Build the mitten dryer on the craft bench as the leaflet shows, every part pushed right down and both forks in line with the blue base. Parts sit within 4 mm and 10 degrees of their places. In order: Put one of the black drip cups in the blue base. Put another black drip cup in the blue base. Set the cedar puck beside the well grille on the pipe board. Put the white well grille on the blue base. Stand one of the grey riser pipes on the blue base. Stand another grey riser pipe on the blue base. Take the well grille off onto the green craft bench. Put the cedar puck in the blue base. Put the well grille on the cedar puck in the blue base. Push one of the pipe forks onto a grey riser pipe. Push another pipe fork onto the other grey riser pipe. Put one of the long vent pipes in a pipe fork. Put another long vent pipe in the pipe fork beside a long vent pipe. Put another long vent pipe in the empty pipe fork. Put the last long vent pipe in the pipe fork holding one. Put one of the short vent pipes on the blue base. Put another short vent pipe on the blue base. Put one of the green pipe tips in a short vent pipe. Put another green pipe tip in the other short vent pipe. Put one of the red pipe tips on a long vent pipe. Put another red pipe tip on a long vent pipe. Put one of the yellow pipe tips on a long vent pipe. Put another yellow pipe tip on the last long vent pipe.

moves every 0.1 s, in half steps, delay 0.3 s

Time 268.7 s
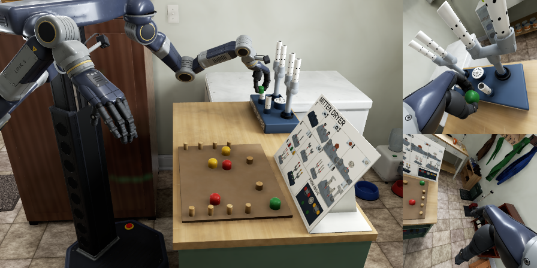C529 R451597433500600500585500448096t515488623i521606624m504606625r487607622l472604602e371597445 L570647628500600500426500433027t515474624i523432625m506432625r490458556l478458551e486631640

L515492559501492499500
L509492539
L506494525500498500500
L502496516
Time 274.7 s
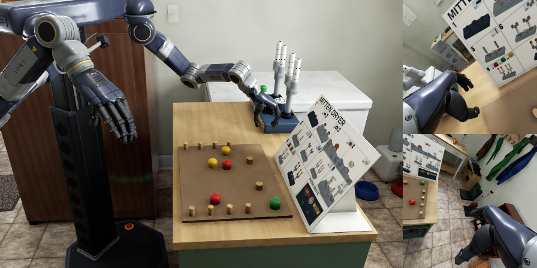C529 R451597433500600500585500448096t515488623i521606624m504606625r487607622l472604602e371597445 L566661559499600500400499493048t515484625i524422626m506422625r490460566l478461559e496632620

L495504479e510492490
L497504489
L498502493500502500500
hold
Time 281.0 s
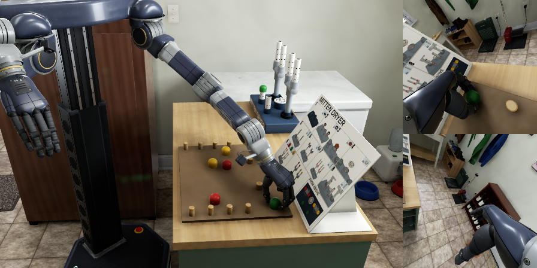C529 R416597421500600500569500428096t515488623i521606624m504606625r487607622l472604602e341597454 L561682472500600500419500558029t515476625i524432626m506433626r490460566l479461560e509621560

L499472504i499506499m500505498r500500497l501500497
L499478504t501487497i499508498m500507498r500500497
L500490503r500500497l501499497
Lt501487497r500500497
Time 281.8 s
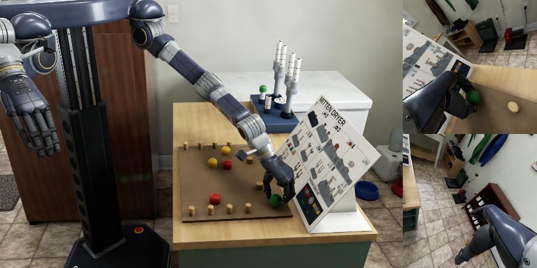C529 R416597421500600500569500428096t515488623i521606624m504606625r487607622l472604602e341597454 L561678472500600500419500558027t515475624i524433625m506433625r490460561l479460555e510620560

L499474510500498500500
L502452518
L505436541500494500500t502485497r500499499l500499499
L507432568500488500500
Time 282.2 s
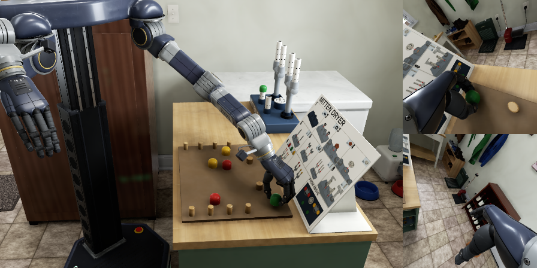C529 R416597421500600500569500428096t515488623i521606624m504606625r487607622l472604602e341597454 L561677472500600500419500558027t515474624i524433625m507433625r490460558l479460552e510620561

L508446590499480501500e514510569
L509462603499476501500t501485496r499499499
L511478607501474501500
L512484609501470501500
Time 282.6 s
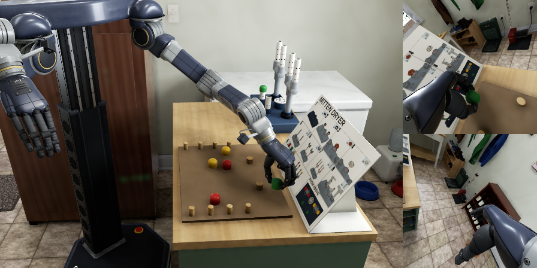C529 R416597421500600500569500428096t515488623i521606624m504606625r487607622l472604602e341597454 L563664482501600500415501552026t515475624i524433625m507434625r490459557l478458551e513621573

L512486609501466501500
L511488610501464501500e487518554
L511488607501464501500
L511488604501464501500
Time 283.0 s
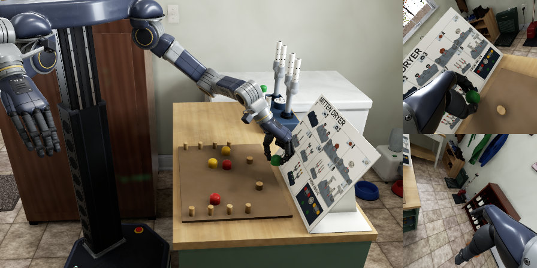C529 R416597421500600500569500428096t515488623i521606624m504606625r487607622l472604602e341597454 L565659502501600499407501536026t515474624i524433625m507433625r490458556l478458551e512626585

L509488603501464501500
L509488600501462501500
L511488599500462500500e487506531
L511490596500464500500e489502531
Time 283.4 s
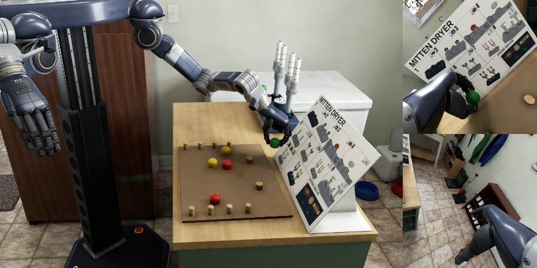C529 R416597421500600500569500428096t515488623i521606624m504606625r487607622l472604602e341597453 L568656528500600500400500506026t515474624i524433625m507433625r490458556l478458551e507631598

L511490596501464501500
L511488596501462501500
L509486597501462501500
L511486599501464499500
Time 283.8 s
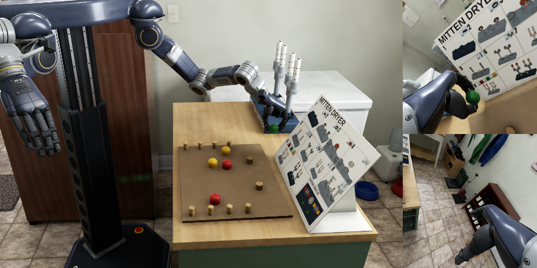C529 R416597421500600500569500428096t515488623i521606624m504606625r487607622l472604602e341597453 L570653547500600499402500482026t515474624i524433625m507433625r490458556l478458551e504632604

L509488600500464500500e494496527
L509486603501464501500
L511486604501464501500
L512486606500464500500
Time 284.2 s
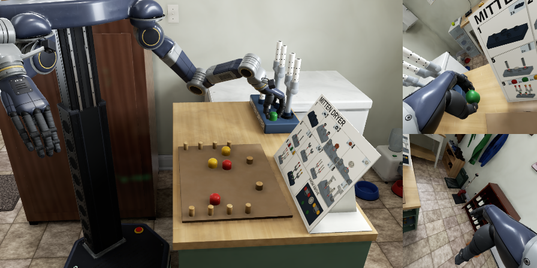C529 R416597421500600500569500428096t515488623i521606624m504606625r487607622l472604602e341597453 L573651568500600500411500455026t515474624i524433625m507433625r490458556l478458551e501634609

L511486607501466499500
L511486607501470499500e498484531
L509484606500472500500
L509486600500476500500
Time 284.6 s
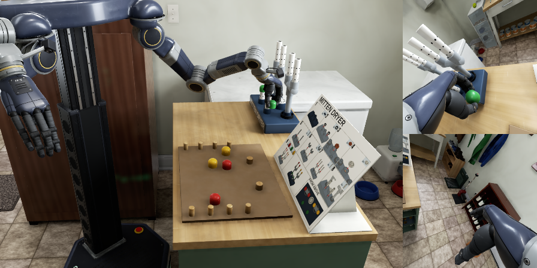C529 R416597421500600500569500428096t515488623i521606624m504606625r487607622l472604602e341597453 L576648591500600499427499432026t515474624i524433625m507433625r490458556l478458551e500632615

L507490582500482500500
L504490562500488500500
L502492541501492499500
L502494527
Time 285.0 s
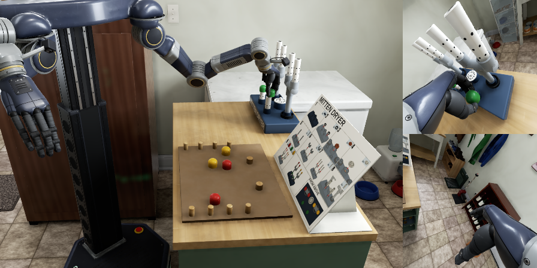C529 R416597421500600500569500428096t515488623i521606624m504606625r487607622l472604602e341597453 L579645616500600499444499417026t515474624i524433625m507433625r490458556l478458551e499629622

L502496516501498501500
L499498510500498500500
hold
hold
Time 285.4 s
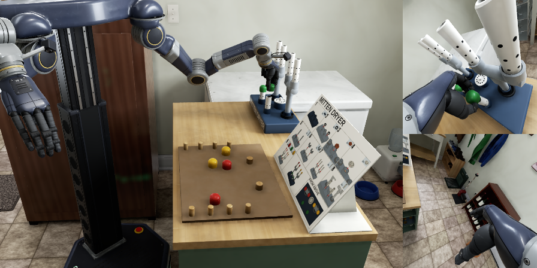C529 R416597421500600500569500428096t515488623i521606624m504606625r487607622l472604602e341597453 L580644624500600500448500414026t515474624i524433625m507433625r490458556l478458551e499627624

L499498501
hold
Lt502485496r500499499
hold
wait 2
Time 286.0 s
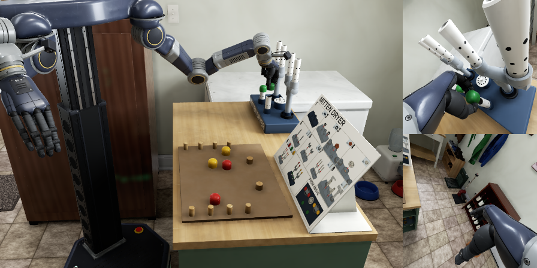C529 R416597421500600500569500428096t515488623i521606624m504606625r487607622l472604602e341597453 L580644625500600500449500414026t515474624i524433625m507433625r490458556l478458551e499627624

L497500500
L496500499
hold
hold
hold
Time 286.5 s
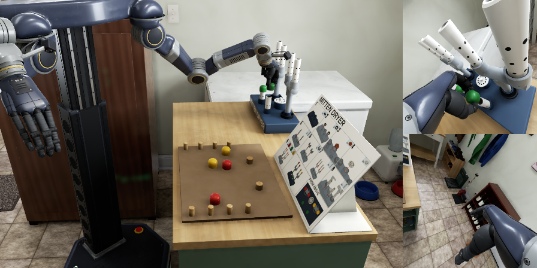C529 R416597421500600500569500428096t515488623i521606624m504606625r487607622l472604602e341597453 L580644625500600500449500414026t515474624i524433625m507433625r490457556l478458551e499628624

L496512502
L496528502
L494534503
L494532503e487510502
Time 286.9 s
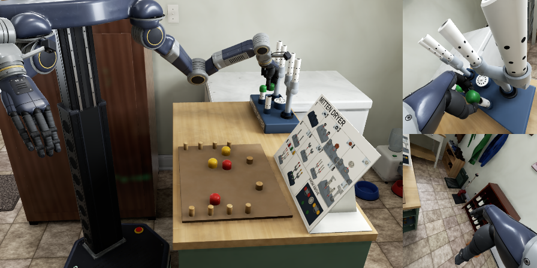C529 R416597421500600500569500428096t515488623i521606624m504606625r487607622l472604602e341597453 L580645625500600500449500414026t515474624i524433625m507433625r490457556l478458551e499628623

L496528502
L497524500
L497524500
L497522500
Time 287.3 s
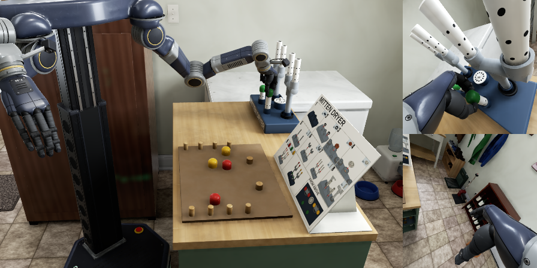C529 R416597421500600500569500428096t515488623i521606624m504606625r487607622l472604602e341597453 L579652625500600500449500414026t515474624i524433625m507433625r490457556l478458551e496631623

L497512500
hold
L499500501
hold
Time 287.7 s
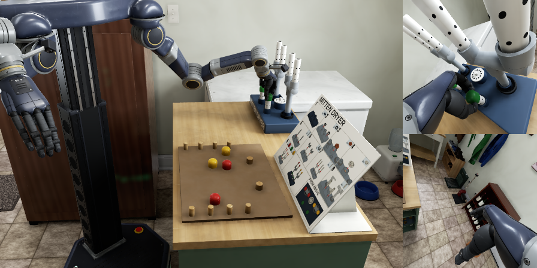C529 R416597421500600500569500428096t515488623i521606624m504606625r487607622l472604602e341597453 L579657625500600500449500414026t515474624i524433625m507433625r490457556l478458551e494633622

hold
hold
L499498501t502487497i499507498m499505498
L499496501t501495499i499503499m500502499
Lt500501500i500499500m500499500
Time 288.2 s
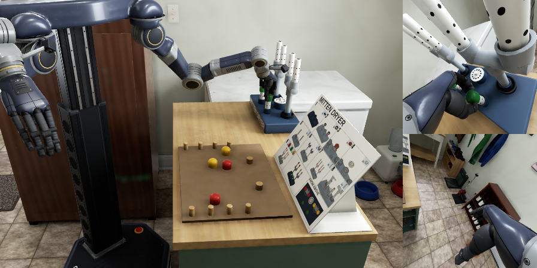C529 R416597421500600500569500428096t515488623i521606624m504606625r487607622l472604602e341597453 L579657625500600500449500414026t515474624i524433625m507433625r490457556l478458551e494633622

Lt500502500i500498500m501498500
Lt500503500i500497500m500497500
Lt500504500i500496500m500496500
Lt500507500i500493500m500492500r500501504l501502502
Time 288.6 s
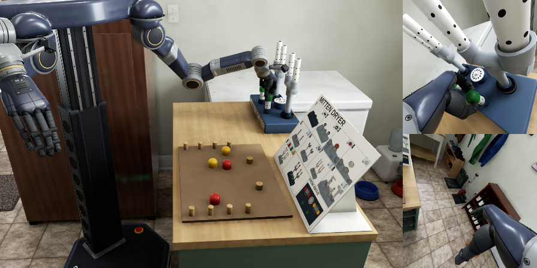C529 R416597421500600500569500428096t515488623i521606624m504606625r487607622l472604602e341597453 L579656625500600500449500414030t516476625i524431625m507432625r490457556l478458551e494633622

Ll501503503
Lr500502507l500501504
L499498501l500501503
L499478501t500501500i499498500m500498500r500500504
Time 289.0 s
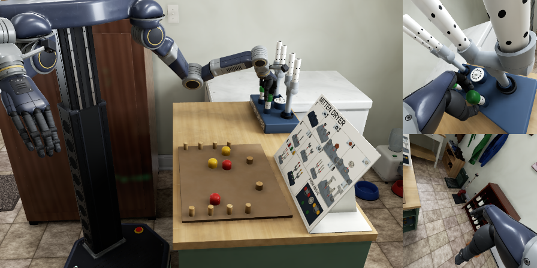C529 R416597421500600500569500428096t515488623i521606624m504606625r487607622l472604602e341597453 L579656625500600500449500414043t516482624i524424625m507424625r490458559l479460553e494633622

L497452500r500500502l500500502
L495432482500506500500r500500502l501500502
L492424459500516500500e526474505
L487444441500526500500r500500502l501500502e517484502
